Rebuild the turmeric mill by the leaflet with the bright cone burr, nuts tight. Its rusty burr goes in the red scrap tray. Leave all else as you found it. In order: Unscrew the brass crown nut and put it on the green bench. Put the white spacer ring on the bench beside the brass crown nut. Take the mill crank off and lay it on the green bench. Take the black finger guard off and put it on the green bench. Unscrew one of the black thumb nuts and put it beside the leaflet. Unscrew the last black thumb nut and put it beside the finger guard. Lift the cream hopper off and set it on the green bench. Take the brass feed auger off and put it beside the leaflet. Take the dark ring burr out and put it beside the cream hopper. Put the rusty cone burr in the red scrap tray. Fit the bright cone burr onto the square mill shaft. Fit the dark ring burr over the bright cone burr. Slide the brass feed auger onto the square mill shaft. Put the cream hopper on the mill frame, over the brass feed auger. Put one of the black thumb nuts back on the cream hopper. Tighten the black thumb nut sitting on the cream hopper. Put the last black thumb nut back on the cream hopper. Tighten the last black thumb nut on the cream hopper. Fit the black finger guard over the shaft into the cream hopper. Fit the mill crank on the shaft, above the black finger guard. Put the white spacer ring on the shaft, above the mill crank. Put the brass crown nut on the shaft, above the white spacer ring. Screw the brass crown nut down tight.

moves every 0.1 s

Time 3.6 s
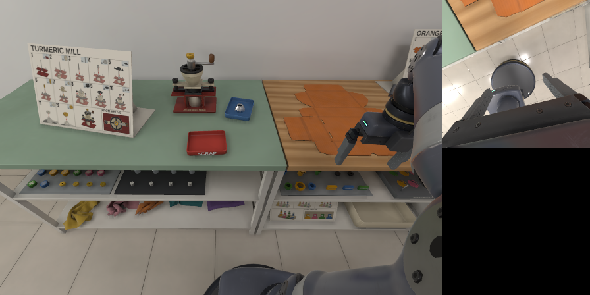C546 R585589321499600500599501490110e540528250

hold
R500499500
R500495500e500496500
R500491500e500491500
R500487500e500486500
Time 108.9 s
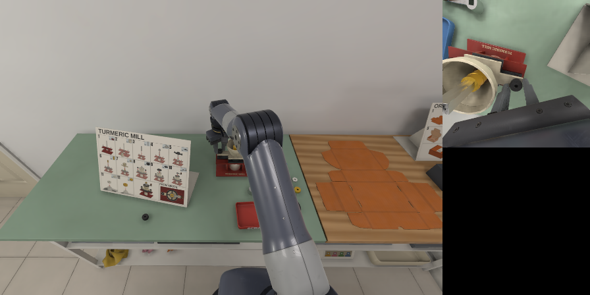C546 R499666403499600500414500449029e521572329

R501502499
hold
R501499499500500500481
hold
hold
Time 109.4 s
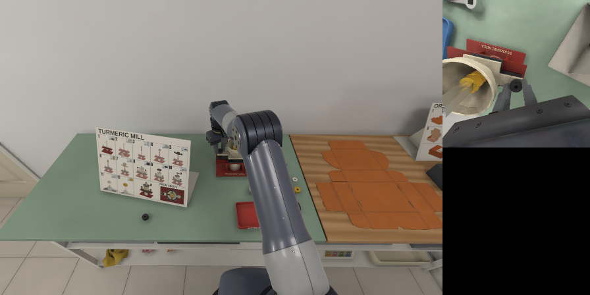C546 R499666403499600500414500450025e521573329

hold
hold
hold
R501498499500475500500
R501498499500450500500
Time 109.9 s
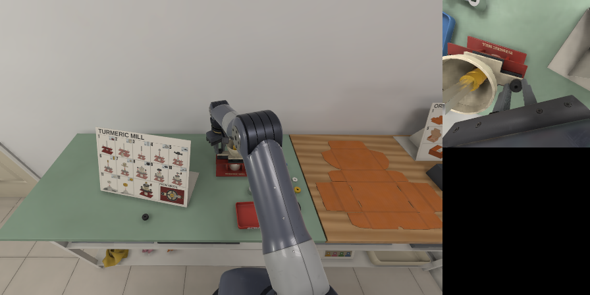C546 R498666403499600500422500437025e521573329

R501498499500442500500
R501498499500442500500
R501498500500441500500
R501498500501442500500
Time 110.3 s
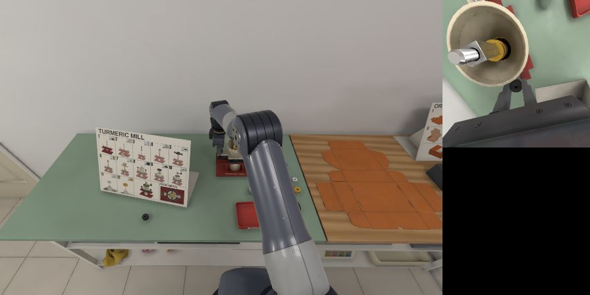C546 R498666403499600500500500400025e521573329

R501498500501441500500
R501498501501442500500
R501498501501442500500
R501498501501442500500
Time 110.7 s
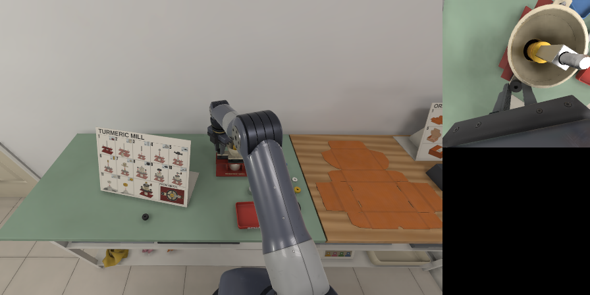C546 R498666402499600499578500437025e521573329

R501498501502441500500
R501498502502442500500
R500498502502441500500
R500498502501441500500
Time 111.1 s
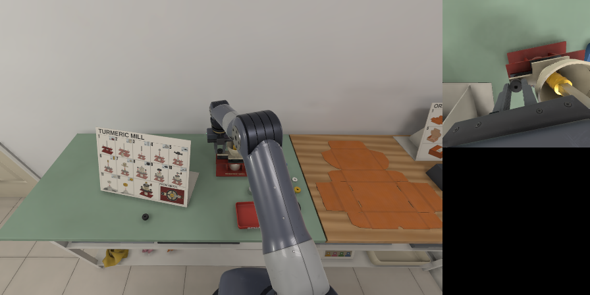C546 R499666402499600499598501521025e521573329

R500498502501442501500
R500498502501441501500
R499498502501442501500
R499498501501442501500
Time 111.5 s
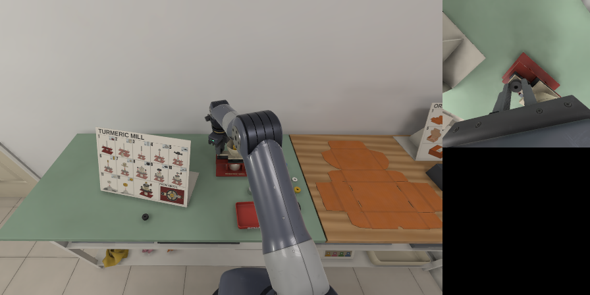C546 R499666403500600499546501589025e521573329

R499498501501441501500
R499498501501441501500
R499498500501441501500
R499498500501441501500
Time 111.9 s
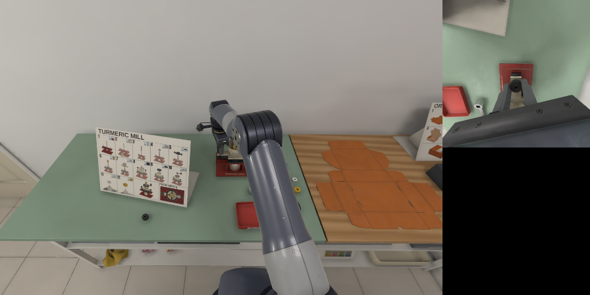C546 R499666403500600500460500591025e521573329

R499498500501441501500
R499498499501442501500
R499498499501442501500
R499498499500445501500
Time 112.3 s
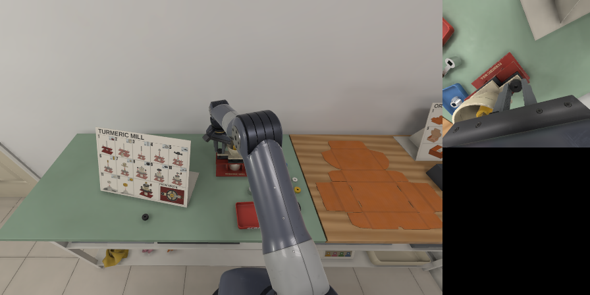C546 R499666403500600500403500525025e521573329

R500498499500467501500
R500499499500488501500
hold
hold
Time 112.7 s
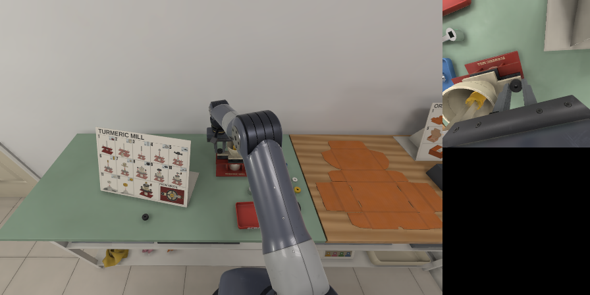C546 R499666403500600500400500496025e520573329

R500499499500500501510
R500499499500500501505
hold
hold
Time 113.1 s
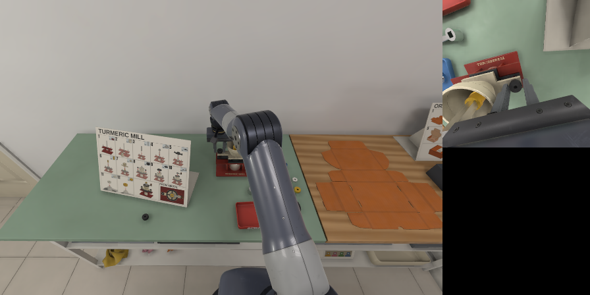C546 R498666403499600500400499496030e521573329

R501499499500513500500
R501499499500537500500
R500499499500553501500
R500498499500557501500
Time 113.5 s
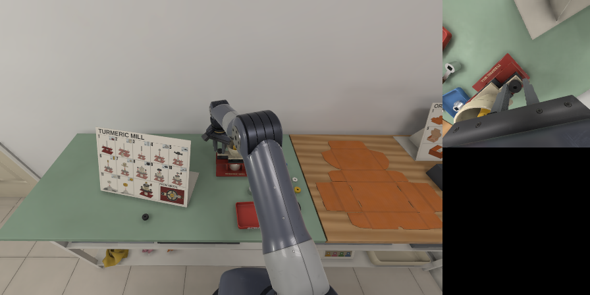C546 R498666403499600500414499552030e521573329

R501498498500559500500
R500499498500558500500
R501499499500558500500
R501499499499559501500
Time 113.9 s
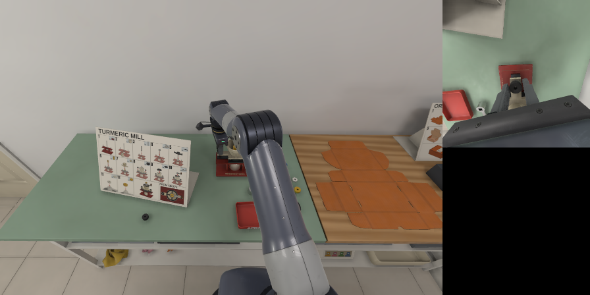C546 R498666403499600500476499597030e521573329

R501499499500558501500
R501499499500559500500
R501499499499558500500
R501500499499558501500
